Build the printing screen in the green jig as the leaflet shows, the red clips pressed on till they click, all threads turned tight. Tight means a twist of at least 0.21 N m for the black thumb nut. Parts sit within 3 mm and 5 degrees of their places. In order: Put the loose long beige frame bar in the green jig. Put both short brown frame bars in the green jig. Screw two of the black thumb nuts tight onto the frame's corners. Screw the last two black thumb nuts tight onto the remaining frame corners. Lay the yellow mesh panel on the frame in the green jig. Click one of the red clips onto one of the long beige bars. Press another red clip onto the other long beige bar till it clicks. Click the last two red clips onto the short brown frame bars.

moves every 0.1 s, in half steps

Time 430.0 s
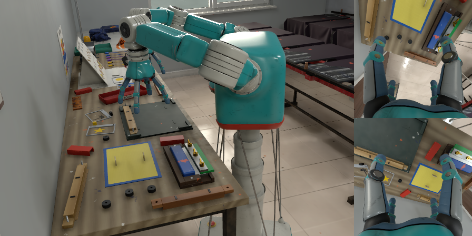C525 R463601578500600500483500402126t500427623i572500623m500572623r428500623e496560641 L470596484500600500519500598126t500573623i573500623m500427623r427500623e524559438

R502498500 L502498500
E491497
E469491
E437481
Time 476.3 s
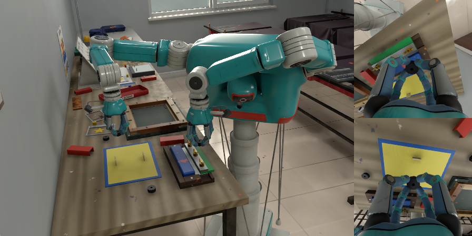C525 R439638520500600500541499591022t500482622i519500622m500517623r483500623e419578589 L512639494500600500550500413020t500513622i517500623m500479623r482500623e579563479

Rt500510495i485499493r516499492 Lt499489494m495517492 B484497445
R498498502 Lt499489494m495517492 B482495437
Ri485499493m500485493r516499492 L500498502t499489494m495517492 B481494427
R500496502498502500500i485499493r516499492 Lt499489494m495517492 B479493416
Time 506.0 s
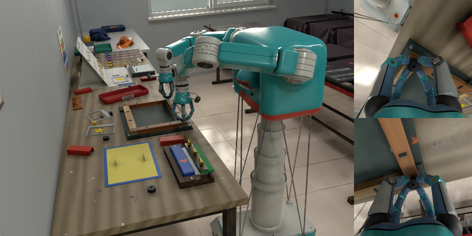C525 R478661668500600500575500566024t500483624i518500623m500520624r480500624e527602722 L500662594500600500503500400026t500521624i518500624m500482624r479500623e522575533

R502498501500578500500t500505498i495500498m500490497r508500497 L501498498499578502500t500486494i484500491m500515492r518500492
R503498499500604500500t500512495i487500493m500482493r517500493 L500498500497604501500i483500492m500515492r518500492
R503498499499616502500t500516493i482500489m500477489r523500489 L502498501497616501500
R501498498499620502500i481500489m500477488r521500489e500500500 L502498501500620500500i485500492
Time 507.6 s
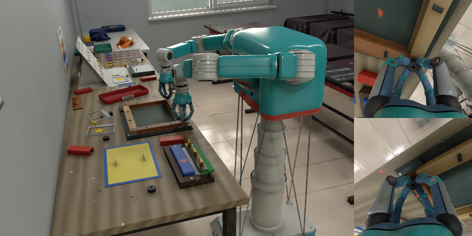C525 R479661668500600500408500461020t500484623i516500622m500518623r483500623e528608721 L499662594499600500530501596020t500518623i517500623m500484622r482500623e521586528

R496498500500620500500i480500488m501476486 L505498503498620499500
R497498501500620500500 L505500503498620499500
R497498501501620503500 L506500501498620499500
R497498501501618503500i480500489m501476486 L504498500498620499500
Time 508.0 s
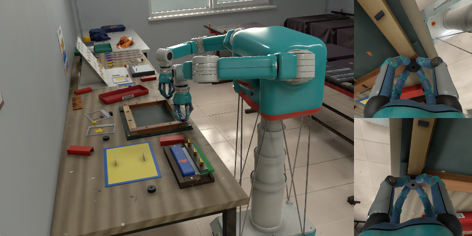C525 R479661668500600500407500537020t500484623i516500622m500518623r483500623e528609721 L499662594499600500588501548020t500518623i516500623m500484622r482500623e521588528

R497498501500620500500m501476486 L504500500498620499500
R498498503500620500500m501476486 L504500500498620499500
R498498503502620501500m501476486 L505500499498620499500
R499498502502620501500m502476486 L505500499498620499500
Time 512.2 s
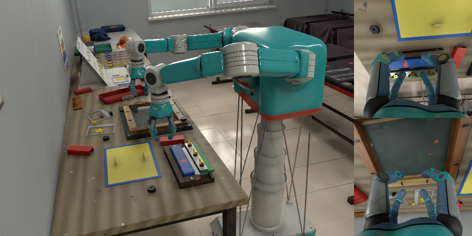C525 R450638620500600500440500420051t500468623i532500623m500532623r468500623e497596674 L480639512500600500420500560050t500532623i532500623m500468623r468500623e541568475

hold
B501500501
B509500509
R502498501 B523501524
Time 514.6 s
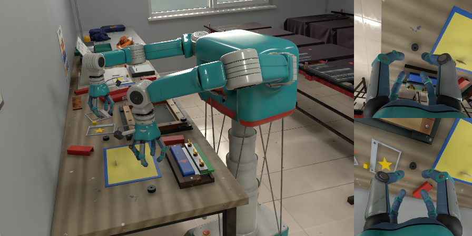C525 R413640573500600500473500404051t500468623i532500623m500532623r468500623e446597637 L470641476500600500404500527050t500532623i532500623m500468623r468500623e538569456

R497532500500434500500 L499530501500434500500
R499538501500424500500 L497538500500422500500
R500538500500418500500 L500540500500416500500
R500540500500414500500 L501540501499412501500e486508509
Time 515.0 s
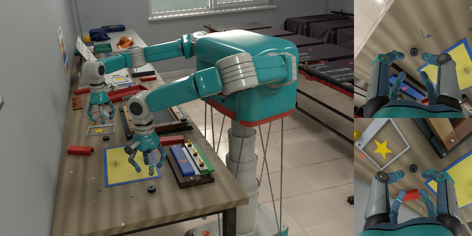C525 R412648573500600500527500404051t500468623i532500623m500532623r468500623e446600637 L469649476500600500404500472050t500532623i532500623m500468623r468500623e535572457

R501540499500414500500 L500540500499414501500e486508509
R500536500500424500500 L500534500501422501500e489510506
R500528500499436501500 L501528499501432501500
R501522501500452500500 L503520500500450500500
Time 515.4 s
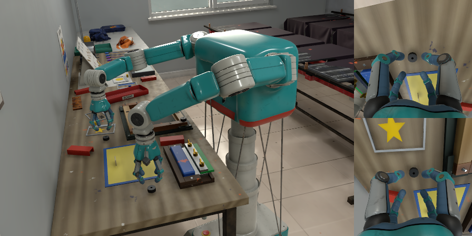C525 R412656573500600500574500433051t500468623i532500623m500532623r468500623e446604637 L469657476500600500435500424050t500532623i532500623m500468623r468500623e533573458

R501514501500468500500 L501514501500468500500
R500504500500484500500 L501506501499484501500
hold
R503496500 L501496501500500500500
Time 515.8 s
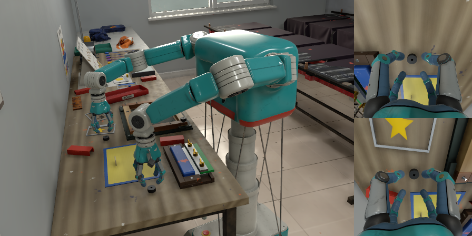C525 R412658573500600500584500445051t500468623i532500623m500532623r468500623e446604636 L469659476500600500448500415050t500532623i532500623m500468623r468500623e532574458

hold
hold
R503510503t500505500i496500500m500495500r504500500 L501510507t500496500i497500500m500503500r504500500
R506526503r505500500 L504524513i496500500m500504500r505500500
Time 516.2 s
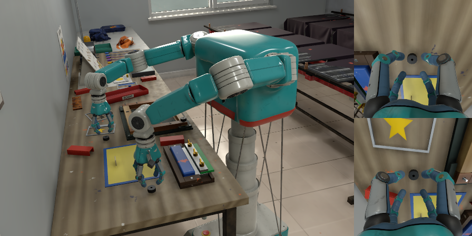C525 R412660573500600500583500445047t500470623i531500623m500531623r469500623e447605637 L469661477500600500447500415047t500530623i531500623m500470623r470500623e532575459

R504540501t500506500i496500500m500495500r505500500 L506538511t500496500r505500500
R503542500t500506500i496500500m500495500r505500500 L503542506t500496500i496500500m500504500r505500500
R503532500t500506500i496500500m500495500r505500500 L501532501t500496500i496500500m500504500r505500500
R501518501t500506500i496500500m500495500r505500500 L500518500t500496500i496500500m500504500r505500500
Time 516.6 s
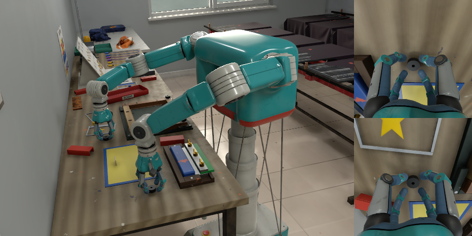C525 R412669573500600500583500445034t500477623i526500623m500525623r475500623e448609636 L469669478500600500447500415037t500525623i526500623m500474623r475500623e530579459

R501508501t500506500i496500500m500495500r505500500 L501506501t500496500i496500500m500504500r505500500
Rt500506500i496500500m500495500r505500500 Lt500496500i496500500m500504500r505500500
Rt500506500i496500500m500494500r505500500 L503498500t500496500i496500500m500504500r505500500
Rt500506500i496500500m500494500r505500500 Lt500496500i496500500m500504500r505500500
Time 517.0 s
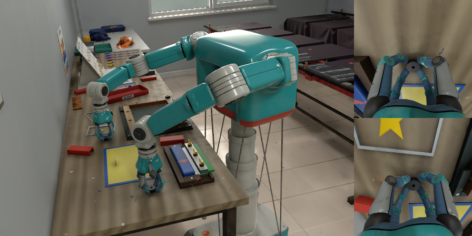C525 R412670573500600500583500445023t500484624i522500623m500520624r480500623e448610636 L469670478500600500447500415028t500520623i522500623m500478623r481500623e529580459

Rt500500499i496500500m500499499r505500500 Lt500496500i496500500m500504500r505500499
Ri496500500r501500500 Lt500496500i496500500m500504500r506500499
Rt500500499i496500500 Li496500500m500504500r501500500
Ri498500500r500500499 Lt500498499i497500499m500503499r504500499
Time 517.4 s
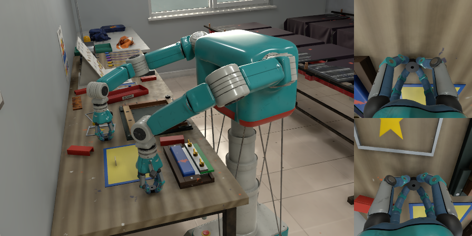C525 R412669573500600500583500445025t500483623i519500623m500521623r481500624e448610636 L469670478500600500447500415023t500518624i520500623m500481623r483500624e529580459

R501494499t500507497i492500496m500490496r511500495 L503494500t500492496i488500495m500511495r513500494
R501482499t500511495i486500493m500483493r518500492 L503476500t500486492i480500489m500519489r521500488
R503468500499498501500t500512494i485500492m500482492r519500491 L501452501t500489494i484500492m500515492r517500491
R503450503499492501500r517500492 L500424503500492500500t500490495m500514493
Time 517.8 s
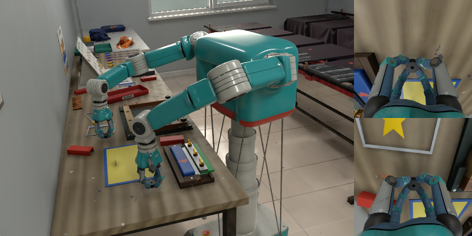C525 R412665573500600500584500446021t500485623i517500622m500519623r483500623e447609636 L469663478500600500448500415020t500517622i518500623m500482622r484500623e531577459

R501436504500486500500e493464507 L500404506500484500500
R500424503500476500500e492456506 L493394524500478500500
R499420507500468500500 L486398545500474500500
R497422520500464500500 L476424578500474500500
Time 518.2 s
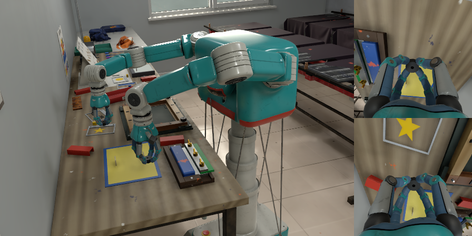C525 R412650574500600500593500463021t500485623i517500622m500519623r483500623e446600638 L467643485500600500463500407021t500517622i518500623m500482622r484500623e532566461

R497428534500464500500 L469454602500474500500e456472555
R495444551500464500500 L467480613500474500500e448482567
R492458565500462500500 L467492616501474501500e445490572
R490476575500464500500 L467498619501474501500e447498577
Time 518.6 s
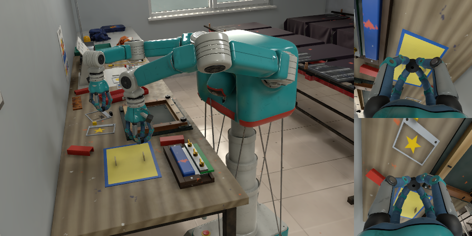C525 R410639585499600499600501490021t500485623i517500622m500519623r483500623e445594647 L460639509500600500482500402021t500517622i518500623m500482622r484500623e522561474

R492488579501464499500 L467496619501474501500e447506582
R492496579501464499500 L465498618500476500500
R490496578500464500500 L467498613500476500500
R490496569500468500500 L472496602501478501500
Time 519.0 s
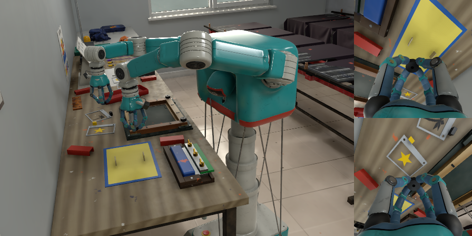C525 R408638602500600500599500517021t500485623i517500622m500519623r483500623e447593662 L453639534501600500500500400020t500517622i518500623m500482622r484500623e511563494

R493498558500474500500 L476496586501480501500
R496496541500480500500 L482496561499486501500
R497498528500486500500 L489498542500490500500
R500496514 L496498521
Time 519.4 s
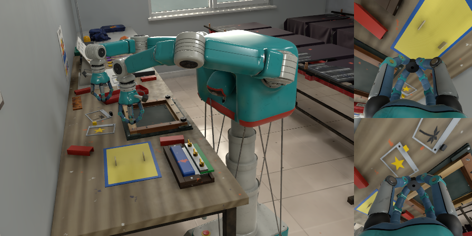C525 R407639611500600500595500530021t500485623i517500622m500519623r483500623e450593669 L449639546501600500510500401020t500517622i518500623m500482622r484500623e507566506

L500498506
hold
hold
R501498501 B500500499
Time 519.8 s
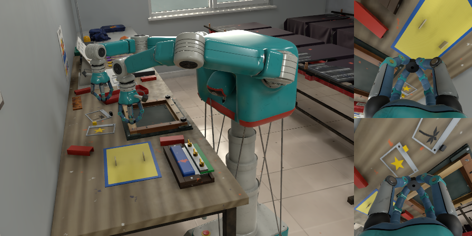C525 R407638611500600500595500530021t500485623i517500622m500519623r483500623e450592669 L449639547501600500510500401020t500517622i518500623m500482622r484500623e507567507

B500500490
B500500474
L501496504 B499500457
R503496506 L503496506499500501500 B499498445
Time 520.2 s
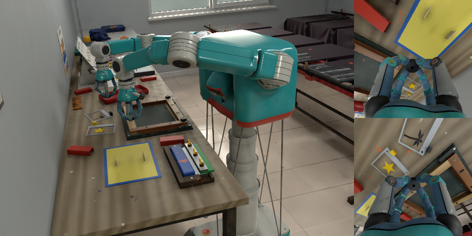C525 R410638621500600500597500523021t500485623i517500622m500519623r483500623e457593676 L447639554501600500503500400020t500517622i518500623m500482622r484500623e502567510

B499496440
L498498499 B499494438
R500498500 B499492442
R502498501 B500490454
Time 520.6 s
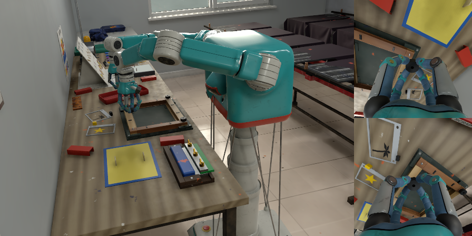C525 R421638649500600500600500503021t500485623i517500622m500519623r483500623e476592692 L445639575500600500483500401020t500517622i518500623m500482622r484500623e491566521

B500488470
B500486488
R500496496 L500498496
R504494497i486500493m501483492
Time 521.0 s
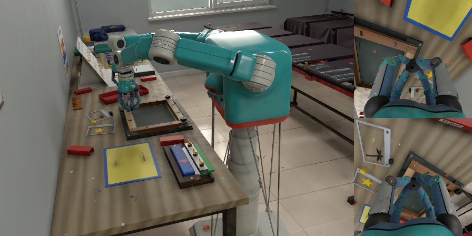C525 R423638653500600500600500500021t500485623i517500622m500519623r483500623e482593696 L444639579500600500480500402020t500517622i518500623m500482622r484500623e488566524

R503496499m501483492
Rm501483491 L502498501
Rm501483491
Rm501483491
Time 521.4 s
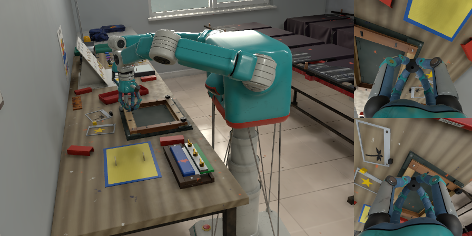C525 R423639653500600500600500500021t500485623i517500622m500519623r483500623e482593696 L444639579500600500480500402020t500517622i518500623m500482622r484500623e488566524

Rm501483492
Rm501483492
Rm502483492
R502500501500498500500m502483492 L502500501500498500500 B500500500
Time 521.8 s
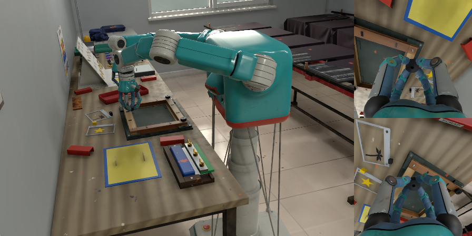C525 R423639653500600500600500500021t500485623i517500622m500519623r483500623e482593696 L444639579500600500480500402020t500517622i518500623m500482622r484500623e488566524

R502516501500490500500m502483492 L502516501500488500500
R501536503500480500500m502483492 L503538504500476500500
R497558501500468500500m502483492 L497560501500462500500
R495570502500462500500m502483492 L496570503500458500500
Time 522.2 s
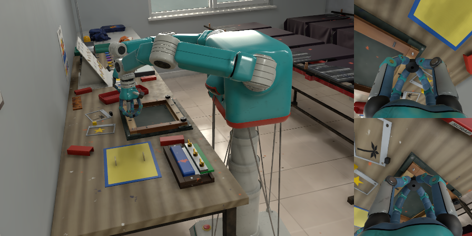C525 R423649653500600500598500518021t500485623i517500622m500519623r483500623e482596696 L444650579500600500501500400020t500517622i518500623m500482622r484500623e487571526

R499558502500474500500m502483492 L501558503500472500500
R503536504m502483492 L501538503
R503516499m502483492 L500518500
R501504498i487500494m502483492
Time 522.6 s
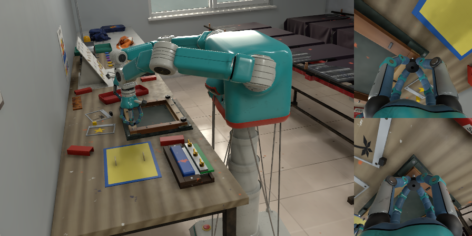C525 R423656654500600500597500525021t500485623i517500622m500519623r483500623e482601695 L444657580500600500510500400020t500517622i518500623m500482622r484500623e486577528

Rm502483492
Rm502483492
R502496501500496500500m502483491 L503496499500496500500
R499498502500484500500m502483491 L502498501500484500500
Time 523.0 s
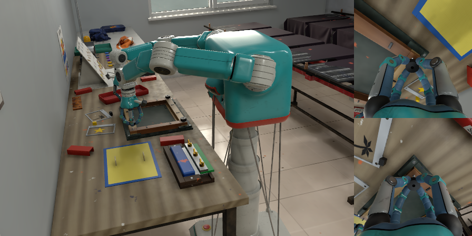C525 R422656653500600500596500526021t500485623i517500622m500519623r483500623e482601695 L444657580500600500510500401020t500517622i518500623m500482622r484500623e486576528

R498500504500472500500m502483491 L502500501502470501500
R499504502500472500500m502483492 L504504502502470501500
R502508501500478500500m502483492 L502506501500476500500
R502510501500480500500m502483492 L502508501500478500500
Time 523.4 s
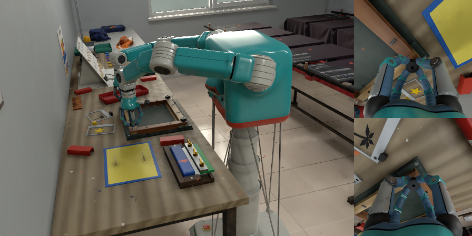C525 R422658654500600500589500545021t500485623i517500622m500519623r483500623e482601695 L444659580500600500532500405020t500517622i518500623m500482622r484500623e486577528

R502508501500484500500m502483492 L502508501500482500500t500491496i484501492m500513494r516501491
R503508499m502483492 L503508499500488500500
R503508499m502483492 L503508499500494500500
R502508501m502483492 L503506499500496500500i485501492r516501491
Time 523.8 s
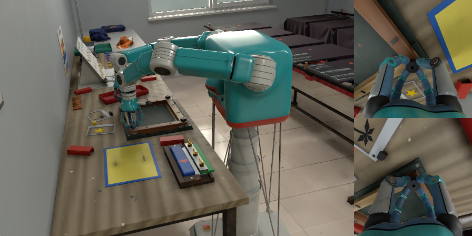C525 R422660654500600500587500550021t500485623i517500622m500519623r483500623e482602695 L444660580500600500540500408021t500517623i518500623m500482622r485500623e486577529

R502508501t500513493i484500492m502481490r518500491 L503506499t500489495i482501491m500515493r518501490
Rt501514492i482500491m502479489r520500490 Lt500487493i480501489m500517491r520501488
Rt501515491i480500489m502477487r522500488 L502506501t500486493i478501488m500520490r522501487
Rm502477487 Li478501488r522501487
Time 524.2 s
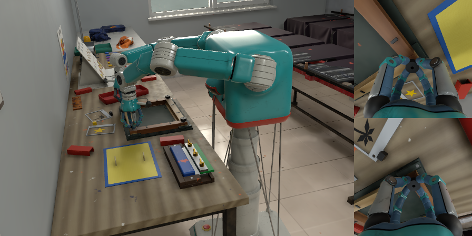C525 R422660654500600500587500550020t500485622i517500622m500519622r483500623e482603695 L444661580500600500541500409020t500516622i518500622m500483622r485500622e486578529

Rm502477487 L502506501500500500500i478501488r522501488
R504506502m502477488 Li478501488r521501488
Rm503477488 Li478501488r521501488
Ri481500490m503477488 Li478501488r521501488
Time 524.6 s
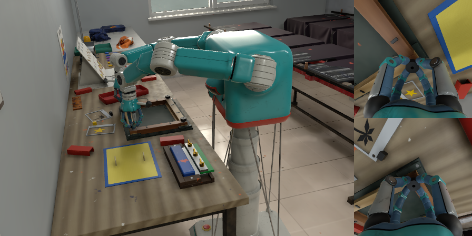C525 R422660654500600500586500550020t500485622i517500622m500519622r483500623e482603695 L444661580500600501541501409020t500516622i518500622m500483622r485500622e486578529

R502506501m503477488 Li478501488r521501488
Rm503477488 Li478501488r521501488
Rm503477488 Li478501488r521501488
Rm503477487 Li478501488r521501488
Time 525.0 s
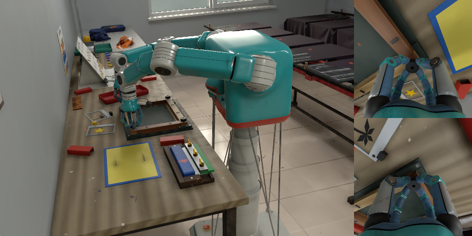C525 R422660654500600500586500550020t500485622i517500622m500519622r483500623e482603695 L444661580500600501541501409020t500516622i518500622m500483622r485500622e486578529

Rm503477487 Li478501488r521501488
Rm503477487 Li478501488r521501488
Rt501515492m503477488 Li478501488m500519490r521501488
Rt501515492m503477488 L499506502i478501488r521501488
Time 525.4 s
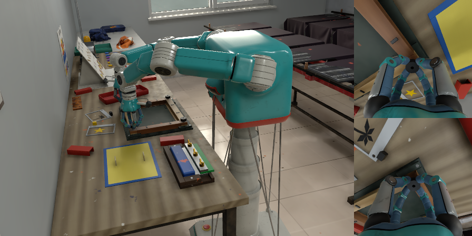C525 R422660654500600500586500550020t500485622i517500622m500519622r483500623e482603695 L444661580500600501541501409020t500516622i518500622m500483622r485500622e486578529

Rm503477487 Li478501488r521501488
Rt501515491m503477487 L501510503i478501488r521501488
Rt501515491m503477487 L501512503i478501487r521501488
Rt501515491m503477487 L502514501i478502487r521502488
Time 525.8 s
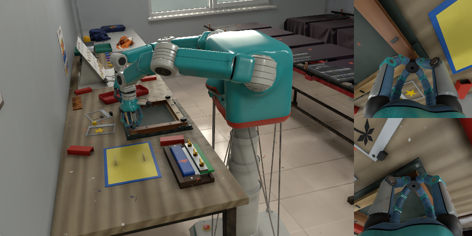C525 R422660654500600500586500550020t500485622i517500622m500519622r483500623e482603695 L444661580500600500541501409020t500516622i518500622m500483622r485500622e487578529

Rm503477487 Li478502488r521502488
Rt501515492m503477487 Li478502488r521502488
Rt501515492m503477487 Li478502488r521502488
Rt501515492m503477487 Li478502488r521502488
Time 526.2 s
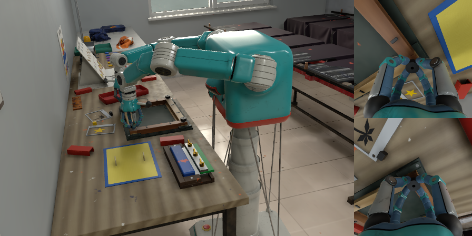C525 R422660654500600500586500550020t500485622i517500622m500519622r483500623e482603695 L444661580500600500541501409020t500516622i518500622m500483622r485500622e486578529

Rt501515491m503477487 Li478502488r521502488
Rt501515491m503477487 Li478502488r521502488
R504506500t501515491m503477487 Li478502488r521502488
R504508500t501515492m503477487 Li478502488r521502488
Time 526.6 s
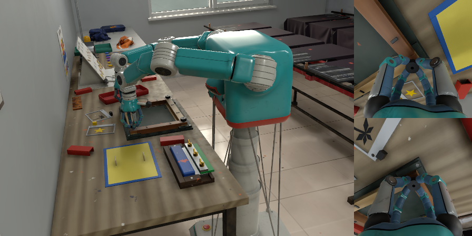C525 R423661654500600500586500550020t500485622i517500622m500519622r483500623e482603695 L444661580500600500541501409020t500516622i518500622m500483622r485500622e486578529

R502508501t501514493i482500491m503479489r520500490 Li478502488r521502488
R500504500t501512493i484500492m503481490r518500491 Li478502488r521502488
R500504500t501513493i483500492m503480490 Li478502488r521502488
R500506500t501515492i481500490m503478488r521500489 Li478502488r521502488
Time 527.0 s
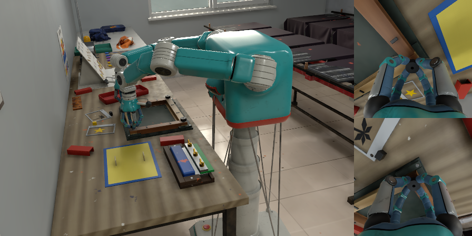C525 R423661654500600500587500550020t500485622i517500622m500519622r483500623e482603695 L444661580500600500541501409020t500516622i518500622m500483622r485500622e486578529

Rt501515492i480500490m503477487r522500488 Li478502487r521502488
Rt501515492m503477487 Li478502487r521502488
Rm504477487 Li478502487r521502488
R500506500500502500500t501515492m504477487 L502514501498502499500i478502488r521502488
